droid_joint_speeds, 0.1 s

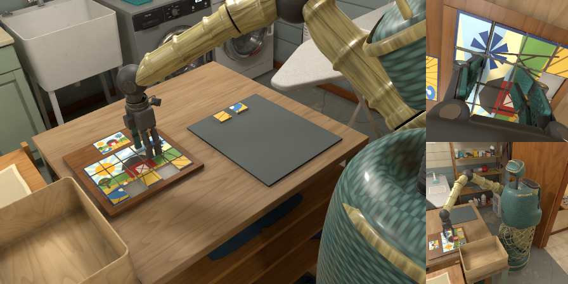R joints 125 3 43 79 139 62 140, 825 83 47, 0 0 -100, -100 5 0, 62. Torso joints 517. Base. Camera -112 534 794, 64 -48 -59, -65 -76 -8

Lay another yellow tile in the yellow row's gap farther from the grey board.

[0.10, 0.21, -0.04, 0.15, -0.04, 0.01, -0.09, 0.45, -0.001, 0.000, 0.000, 0.00]
